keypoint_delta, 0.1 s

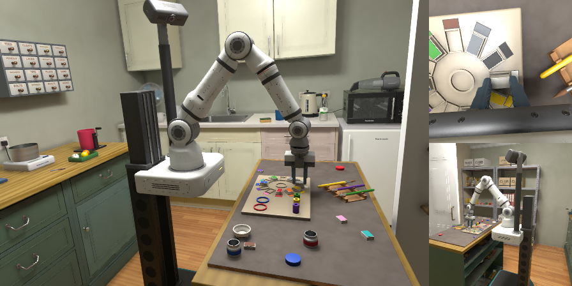R 311 433 1029, 3 99 12, 95 1 -31, 30. Base. Camera 486, -2 24 97, 100 7 0

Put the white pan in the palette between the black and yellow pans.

R501499505502502489494502492
